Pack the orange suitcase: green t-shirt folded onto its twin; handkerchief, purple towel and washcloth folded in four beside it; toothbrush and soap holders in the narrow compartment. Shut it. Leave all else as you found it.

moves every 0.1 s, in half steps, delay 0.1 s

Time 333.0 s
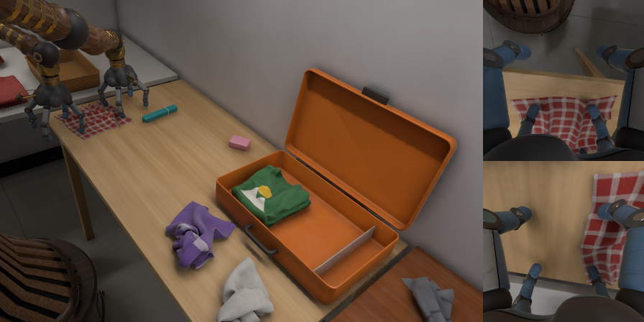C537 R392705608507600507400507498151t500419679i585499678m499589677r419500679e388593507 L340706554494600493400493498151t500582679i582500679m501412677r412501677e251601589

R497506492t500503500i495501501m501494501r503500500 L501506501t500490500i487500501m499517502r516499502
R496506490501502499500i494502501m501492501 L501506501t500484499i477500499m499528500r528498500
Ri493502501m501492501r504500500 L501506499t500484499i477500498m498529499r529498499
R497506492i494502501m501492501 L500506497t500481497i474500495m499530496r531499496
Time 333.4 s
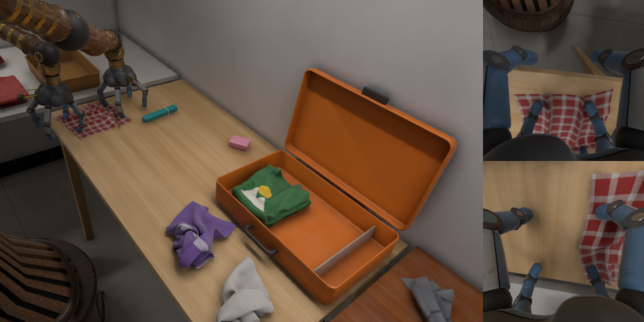C537 R391705607507600507400507498144t500422679i582498678m499585678r421500679e389594506 L340706555494600494400494498118t500568679i565500679m501431679r430501679e251601590

R499506490i494502500r504500500 L501504499t500506501i511500501m499492501r493499501
R499508490t500501500i494502500m501493501 L503502500t500514502i520500502m500479502r480500502
R496506490t500502500i494502500m501493501r504500500 L503500500t500502502i509500502m500488503r488499503
R496506490t500503500i494502501 L503504503t500499500i502500500m500489501r488499501
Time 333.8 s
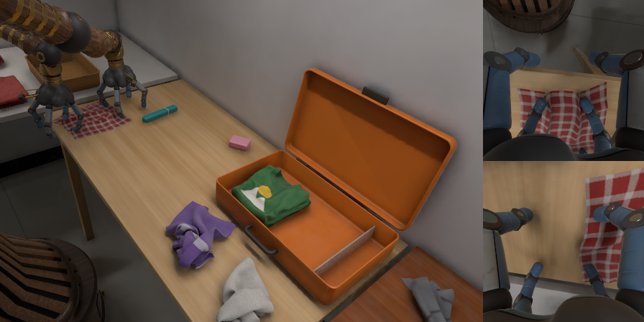C537 R391706606506600507400506498138t500422679i577498678m498580678r425500679e390595505 L341706555493600493400493498116t500571679i568500679m500435678r435501678e252601590

Rt500503500i494502500m502494500r505500500 Lt500500499i501500499m500490500r489499500
R500506492t500505500m502495500 L503506503i504500500m499489501r488498501
R497506492i495502500m502494500r505500500 L503506503t500501500i501500500m499492501r491498501
R499506493t500505500i495501501m502494501r503500500 L503506503
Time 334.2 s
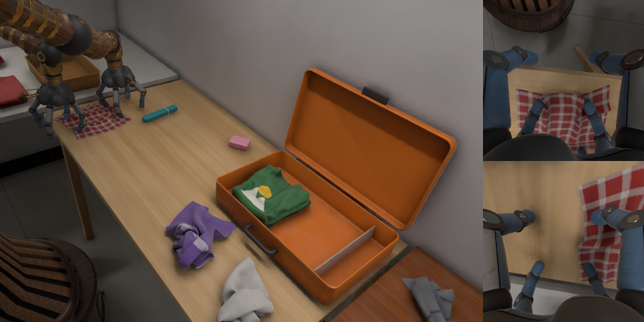C537 R390706605506600507400506498128t500427679i572499678m498575678r430500679e391596504 L341706556494600493400494498119t500569679i569500679m501431679r430501678e252601590

R499506493t500505500i495501501m502494501r504500500 L503506503t500497500i497500500m499499500r499499501
R499506493t500505500i495501501 L503506503499500501500i496500500m499503500r503499500
R499508493t500505500i495501500m502495500r504500500 Lt500492499i488500498m499513499r513499499
R499508490t500504500i495501500m502495500 L501506501t500484497i477500495m498524496r524498496
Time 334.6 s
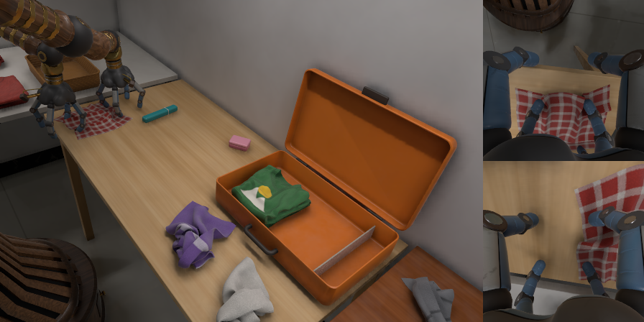C537 R389706605506600507400507498119t500433679i568499679m498571679r434500679e392597503 L342706557494600494400494498116t500566679i566500679m502431678r431502678e253601590

Rt500505500m502495500r504500500 L501506501t500482496i475500494m498528495r527498495
R497508492i495501501m502495501 Lt500484497i480500496m499522496r521499496
R497506492501500499500t500504500m502495501r505500500 L501500499t500507502i512500504m500490503r490500503
Ri495502501m502495501 L503500500t500512504
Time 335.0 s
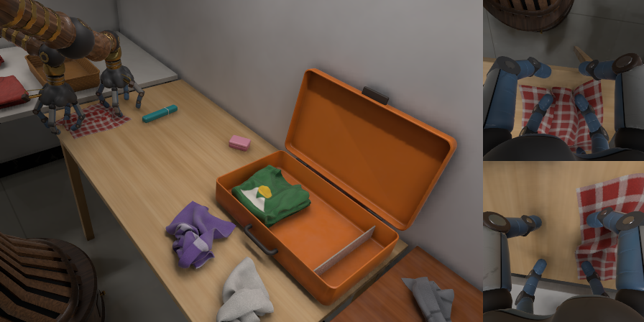C537 R389706605506600507400506498109t500438679i565498679m498567678r437500679e392597503 L342707557493599493400493498068t500546675i540500674m500459674r458500674e253602590

R497508492t500504500i495502500m502495500r505500500 L501500501t500507503i513500504m500488504r489500504
R497508492i495502500m502495500r503500500 L501504501t500501501i505500501m500489503r491500503
Ri495502500m502495500 L501506501m500491503r492500503
Rm502496500 Lt500501500m499489503r490499503
